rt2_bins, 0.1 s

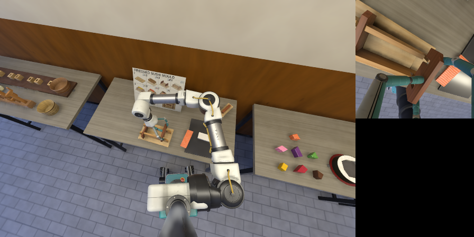R 413 103 117, -9 -26 -96, -32 -91 27, 81, tips 0 16 188, 53 33 199, -52 34 199. Base. Camera 81 -5 1018, 43 -2 -90, -5 -100 0

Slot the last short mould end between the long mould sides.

0 128 127 127 131 128 127 139 128 128 128 128 128 128 128 128 128 128 128 128
